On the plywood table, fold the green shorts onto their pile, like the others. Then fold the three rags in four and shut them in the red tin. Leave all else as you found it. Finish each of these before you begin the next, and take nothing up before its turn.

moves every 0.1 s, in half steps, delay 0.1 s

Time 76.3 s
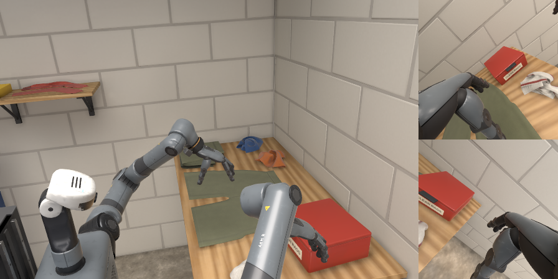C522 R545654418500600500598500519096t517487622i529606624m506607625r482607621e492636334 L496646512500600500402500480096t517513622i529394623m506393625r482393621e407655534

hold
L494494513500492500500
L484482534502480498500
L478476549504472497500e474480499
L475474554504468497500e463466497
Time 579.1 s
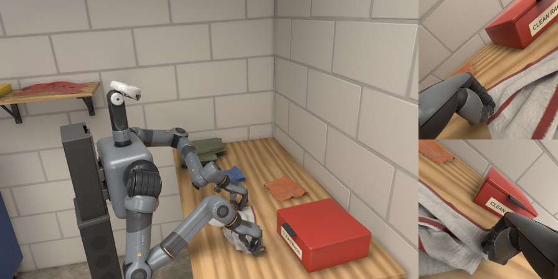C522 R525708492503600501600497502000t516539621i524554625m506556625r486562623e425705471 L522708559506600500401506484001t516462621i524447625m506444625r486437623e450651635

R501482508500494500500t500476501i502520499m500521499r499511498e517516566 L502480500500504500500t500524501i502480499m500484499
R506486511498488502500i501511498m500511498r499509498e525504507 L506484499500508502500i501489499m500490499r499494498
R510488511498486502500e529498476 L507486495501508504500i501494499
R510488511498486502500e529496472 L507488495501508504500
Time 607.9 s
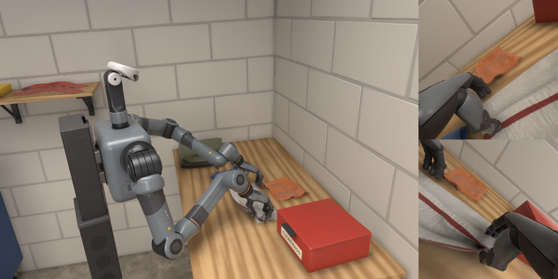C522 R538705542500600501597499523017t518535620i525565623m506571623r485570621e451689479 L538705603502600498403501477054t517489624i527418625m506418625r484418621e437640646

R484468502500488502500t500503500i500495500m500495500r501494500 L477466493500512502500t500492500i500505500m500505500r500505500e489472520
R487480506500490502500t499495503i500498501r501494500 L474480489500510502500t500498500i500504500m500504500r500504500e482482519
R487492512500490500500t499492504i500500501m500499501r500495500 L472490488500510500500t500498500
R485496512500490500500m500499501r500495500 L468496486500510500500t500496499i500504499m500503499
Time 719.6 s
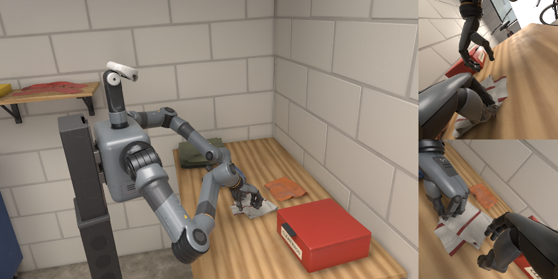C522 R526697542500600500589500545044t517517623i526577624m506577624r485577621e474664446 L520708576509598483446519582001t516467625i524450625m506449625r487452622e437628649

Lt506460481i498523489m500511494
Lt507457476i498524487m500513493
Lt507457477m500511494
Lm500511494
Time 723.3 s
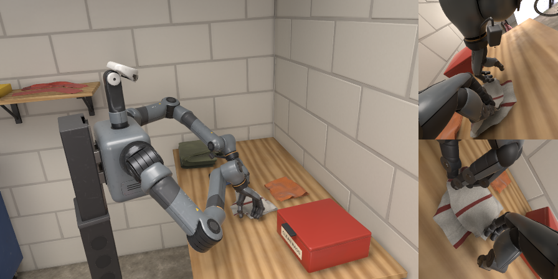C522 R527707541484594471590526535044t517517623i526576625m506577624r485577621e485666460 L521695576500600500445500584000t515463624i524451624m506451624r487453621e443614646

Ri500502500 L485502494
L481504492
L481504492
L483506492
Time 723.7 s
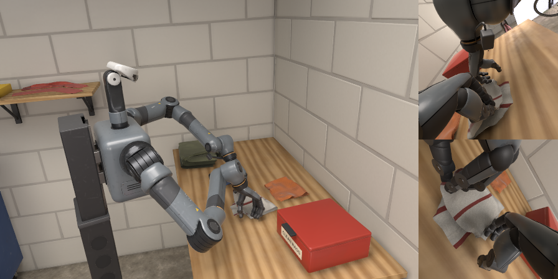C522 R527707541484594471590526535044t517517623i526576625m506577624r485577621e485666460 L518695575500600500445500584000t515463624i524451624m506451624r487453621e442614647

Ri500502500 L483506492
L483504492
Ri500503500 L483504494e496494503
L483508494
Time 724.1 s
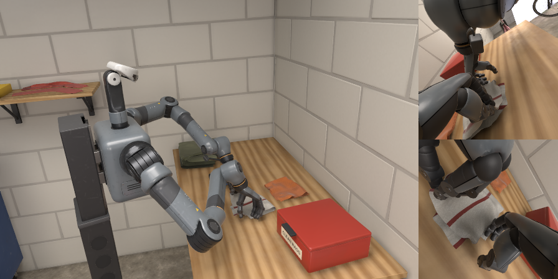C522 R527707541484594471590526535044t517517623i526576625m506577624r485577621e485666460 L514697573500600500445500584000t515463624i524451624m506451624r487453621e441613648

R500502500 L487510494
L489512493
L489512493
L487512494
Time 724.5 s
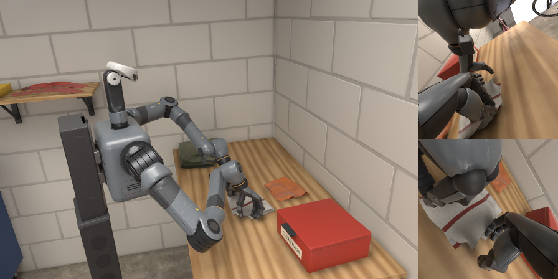C522 R527707541484594471590526535044t517517623i526577624m506577624r485577621e485666460 L511699572500600500445500584000t515463624i524451624m506451624r487453621e440614649

L487512494
L489512495
Ri500503501 L489510495
L494506497
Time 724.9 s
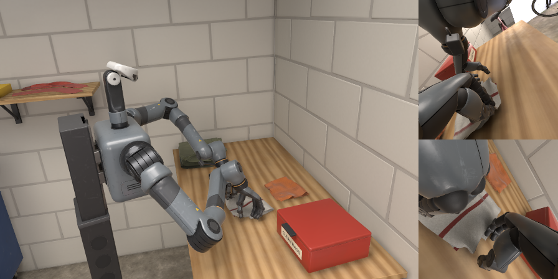C522 R527707541484594471590526535044t517517623i526577624m506577624r485577621e485666460 L509701571500600500445500584000t515463624i524451624m506451624r487453621e439616649

hold
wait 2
R496504497 L502502500
R493504495 L502504500
R491504493i500503500 L500506500
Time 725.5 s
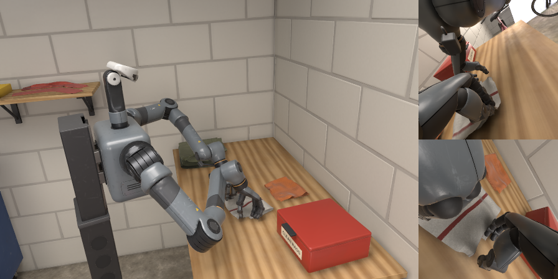C522 R526707541484595471590525535045t517517623i526578625m506577624r485577621e484666459 L508702571500600500445500584000t515463624i524451624m506451624r487453621e439616649

R489506493 L500508500
R489506491i500500499 L500508500
R489506491i500498499 L500506500
R489506491i500497500 L500506500
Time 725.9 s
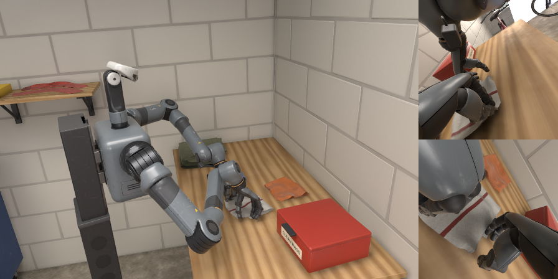C522 R524707540485595472590525535046t517517623i527581625m506577624r485577621e483666458 L508703571500600500445500584000t515463624i524451624m506451624r487453621e440617649

R489506493i500497500 L500506500
R489506493 L500506500
R489506491i500497500 L500506500
R489504491 L502506500
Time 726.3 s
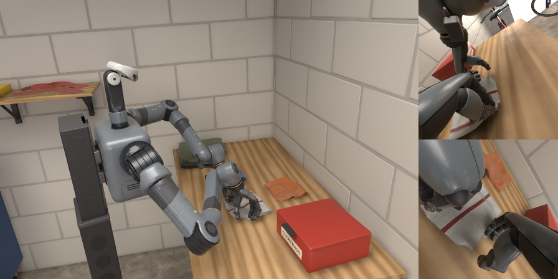C522 R523707538485595472590525535045t517517623i526578624m506577624r485577621e482666457 L508705570500600500445500584000t515463624i524451624m506451624r487453621e440618649

R489504493i500498501 L502504500
R493504495 L500502500
hold
hold
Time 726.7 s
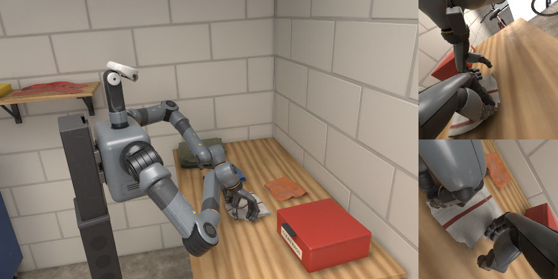C522 R521707537485595472590525535044t517517623i526577625m506577624r485577621e481666456 L508705570500600500445500584000t515463624i524451624m506451624r487453621e440619649

hold
R498502498 L500502502t507464481i498520489m500509495r500497500
R498498498 L499502506t504485493i500502498m500494499r499489501
R500494498 L497502508t502512500i502480501m500478501r498478502
R500490500 L497502506t502522501i502476501m500474501r498478500
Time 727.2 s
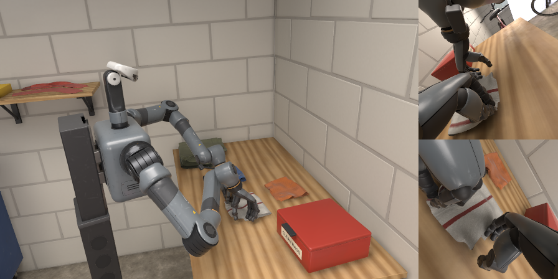C522 R521707537484594471590526535044t517517623i526576625m506577624r485577621e481666456 L508706571500600500445500584000t515462623i524449625m506447624r487446622e439619649

R500490500i500501499e508492499 L497502506t502526501i502477500m500478501r498479499
R500490500 L497500506t501515500i501485499m500490500r499489498
R500490500i500501500 L499500506t500505499i501494499
R500488500502500500500 L499500506t500499500
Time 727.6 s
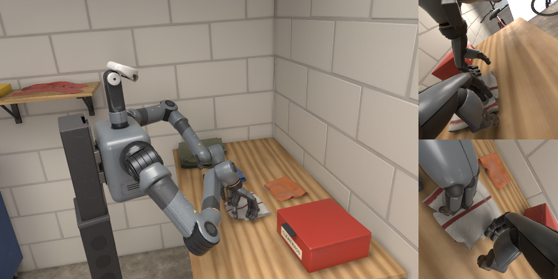C522 R521705537484594471590526535044t517517623i526577624m506577624r485577621e482665456 L508706573500600500445500584045t517484623i526424625m506423625r485423621e438618650

R503480494507502495500 L497498506
R505470489513504492500 L497496506
R506464485517506490500 L497494506
R506464485517506490500 L497494506
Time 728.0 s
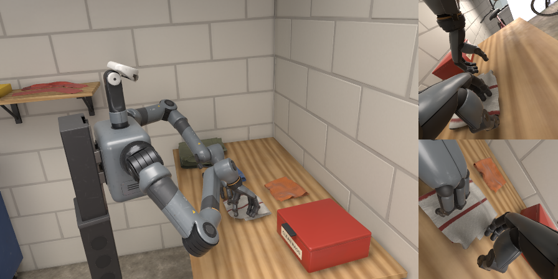C522 R522700536487597478592520534044t517517623i526577625m506577624r485577621e480664451 L507705574500600500445500584044t517483624i526423624m506423625r485423621e437618650

R506464485517506490500 L497494508
R508462483517506490500 L497490508
R516458468516506486500 L497474510500496500500e491478507
R524452450516508482500 L498458514500492500500e483472510
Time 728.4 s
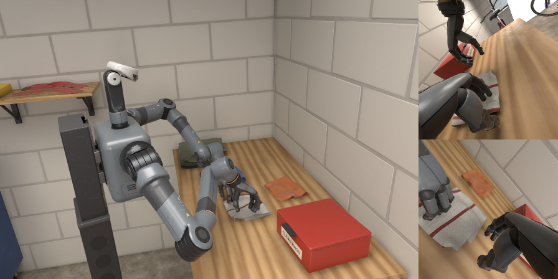C522 R524692533495599491594508532044t517517623i526577625m506577624r485577621e474661443 L507703576500600500445500583044t517483624i526423624m506423625r485423621e436615652

R528448440516508482500 L498452514500490500500e481470511
R528450440516508482500 L498452516500490500500
R523462444510508483500e429524485 L499460522500486500500
R519476449504510485500e415580532 L500470528500480500500
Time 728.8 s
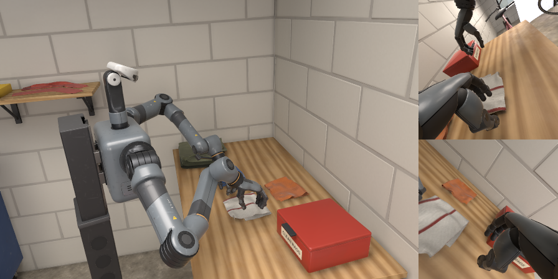C522 R530681520508600502596491526044t517517623i526577625m506577624r485577621e461659434 L506693579500600500439500579044t517483624i526423624m506423625r485423621e431609655

R518484451503510490500e414604566 L498476531500476500500
R516486451501510490500e418598584 L498476531500474500500
R515486450500508488500e430582594 L500474530500474500500
R515486450500508488500e440568597 L500474528500476502500
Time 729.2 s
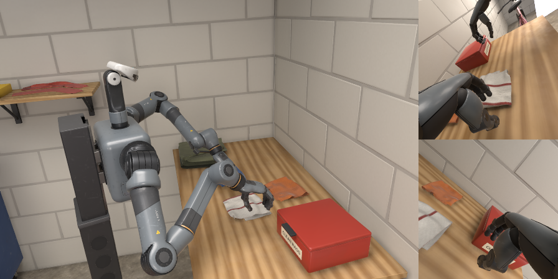C522 R534677510517598504596482519044t517517623i526577625m506577624r485577621e444679450 L506688586501600500425500566044t517483624i526423624m506423625r485423621e424608658

R516486451501508490500e454554597 L498474529500476502500
R514486456501508490500e467538587 L498476527500478500500
R509492475e483520553 L500486516500486500500
R503498492500502498500 L501496506
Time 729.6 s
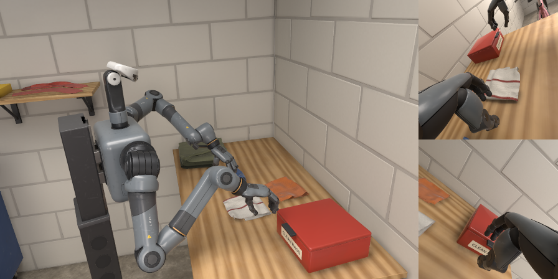C522 R538674500525597504596474514044t517517623i526577625m506577624r485577621e437687467 L506682592500600500415500553044t517483624i526423624m506423625r485423621e419606659

R500500500
hold
hold
hold
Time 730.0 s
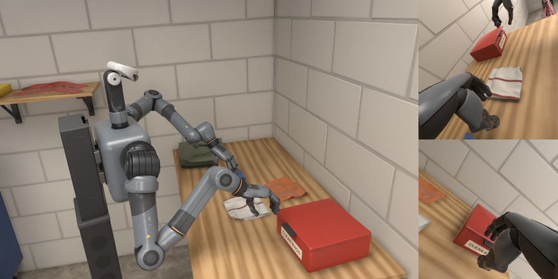C522 R538673499525597504596474514044t517517623i526577625m506577624r485577621e437687467 L506682592500600500415500552044t517483624i526423624m506423625r485423621e419606659

Re500504512 L498498500
R500500502
Re500504514
hold
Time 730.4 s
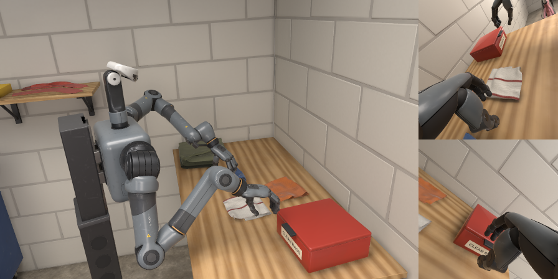C522 R538673500526597504596474514044t517517623i526577625m506577624r485577621e437688469 L506682592500600500415500552044t517483624i526423624m506423625r485423621e419606659

hold
R503508492503498490500t500503500i500496500m500497500r500497500e468504518
R506516483503498479500t500505500i499494500m500495500r500495500e439498510
R507520479505498475500e429488479
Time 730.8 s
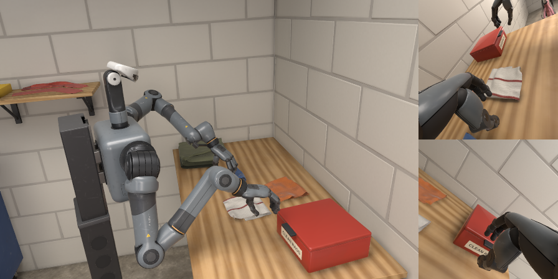C522 R538675499530595505594469514041t517518623i526575625m506576624r485576621e430688472 L506682592500600500415500552044t517483624i526423624m506423625r485423621e419606659

R507518479504496473500t500504500i500496500m500495500r500496500e434478458
R509520479505496475500i500497499m500499500r500497500e440476458
R509522481505496475500t501512498i499492498m500497499e447474463
R508520481505496475500t500499500i500499500m500500501e452476470
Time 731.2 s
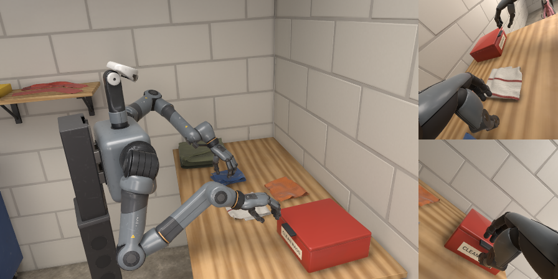C522 R541678494547588509587452515031t517522623i526569624m506571624r485571621e418683463 L506682592500600500415500552044t517483624i526423624m506423625r485423621e419606659

R508520481505496475500t501508498i500496499m500497499e458482485
R509520481505498475500t500496501i500504501m500500501e465484493
R510520483505498475500e473488496
R513518488505496479500
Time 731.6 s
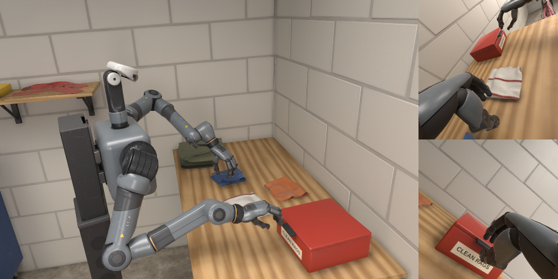C522 R543683490562578513576437515025t517527623i525567624m506570624r485570621e410680461 L506682592500600500415500552044t517483624i526423624m506423625r485423621e419606659

R517514492504498483500
R520512495502498488500
R520514497502498488500
R520514495502498488500
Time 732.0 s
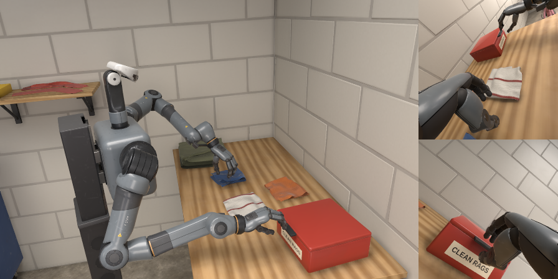C522 R547686489570569516568428515030t517524624i526570625m506570625r485570621e411681463 L506682592500600500415500552044t517483624i526423624m506423625r485423621e419606659

R516512496503500490500
R510508497503500494500
hold
hold
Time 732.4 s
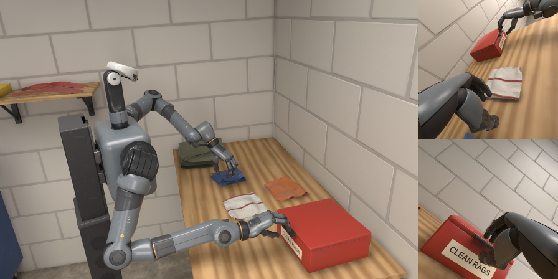C522 R550688488575564518563423514030t517524624i526570625m506570625r485570621e412682464 L506682592500600500415500552044t517483624i526423624m506423625r485423621e419606659

hold
hold
hold
R500500498
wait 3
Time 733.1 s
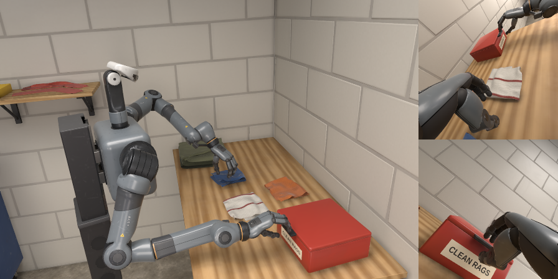C522 R550688488575564518563423514030t517524624i526570625m506570625r485570621e412682464 L506682592500600500415500552044t517483624i526423624m506423625r485423621e419606659

R510500503
R519500506
R523500507
R523500507
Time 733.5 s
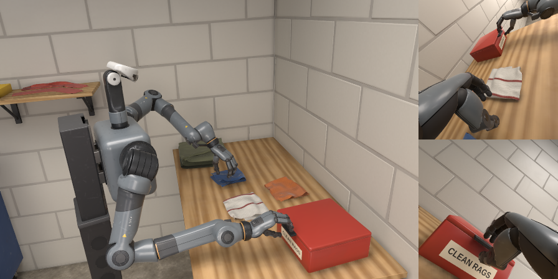C522 R553688489575564518563423514030t517524624i526570625m506570625r485570621e416683465 L506682592500600500415500552044t517483624i526423624m506423625r485423621e419606659

R523500507
R523500507
R521500505
R521500505
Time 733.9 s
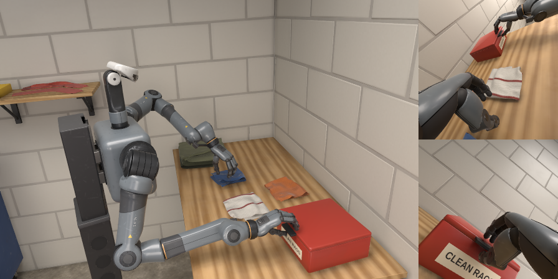C522 R558688490575564518563423514030t517524624i526570625m506570625r485570621e421685465 L506682592500600500415500552044t517483624i526423624m506423625r485423621e419606659

R513500504
R504498501
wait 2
R500496500
R500494500
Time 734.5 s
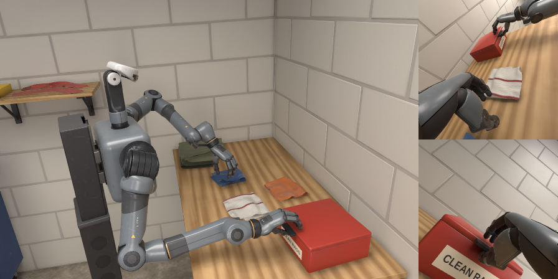C522 R560688490575564518563423514030t517524624i526570625m506570625r485570621e423685466 L506682592500600500415500552044t517483624i526423624m506423625r485423621e419606659

R500492500
R500490500
R500490500
R500490500498500502500
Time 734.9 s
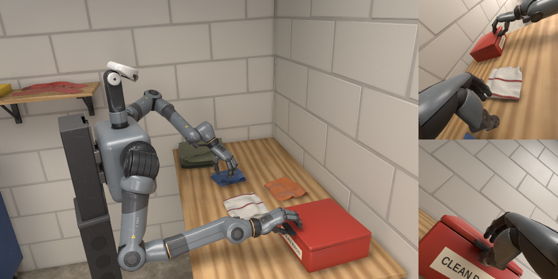C522 R560686490575564518563423514031t517523624i526570625m506570625r485570621e423685465 L506682592500600500415500552044t517483624i526423624m506423625r485423621e419606659

R500492500
R498492500t499501500
hold
Rt499502500
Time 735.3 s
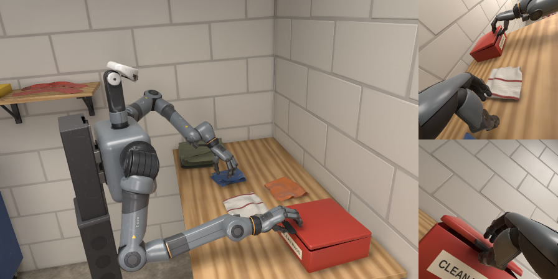C522 R560684490574565517563424515031t517523624i526570625m506570625r485570621e423685464 L506682592500600500415500552044t517483624i526423624m506423625r485423621e419606659

hold
hold
R502488502500500502500
R504474501501502504500t500502499
R508458503499502504500t501502499
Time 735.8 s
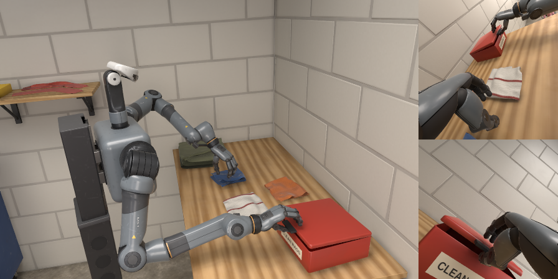C522 R560682491573566517565425514030t516523624i526570625m506570625r485570621e424685464 L506682592500600500415500552044t517483624i526423624m506423625r485423621e419606659

R510452503497502506500
R513444504499502508500
R515442504499502508500
R517440506497502506500
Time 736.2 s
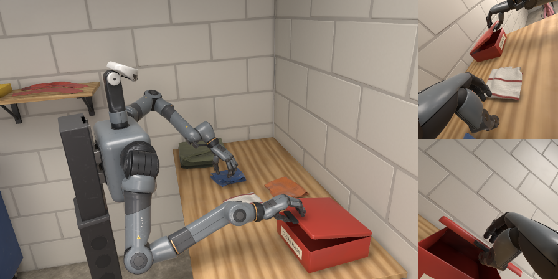C522 R563671491570570515569429514030t517524623i526570625m506570625r485570621e432684459 L506682592500600500415500552044t517483624i526423624m506423625r485423621e419606659

R519442506497502508500t500501500
R523442507499502508500
R525442507499502508500
R527444506497502508500
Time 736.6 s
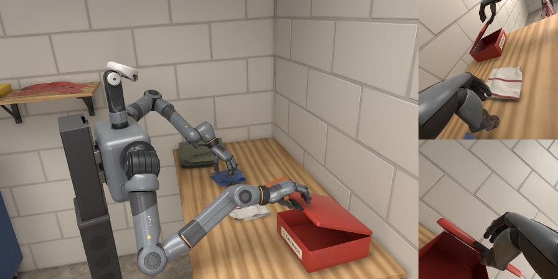C522 R568659492565575513573433514030t517523623i526570625m506570625r485570621e445682455 L506682592500600500415500552044t517483624i526423624m506423625r485423621e419606659

R529446508497502508500t500502501
R534448510499502508500
R536450509499502506500
R538452511499504506500t501502500
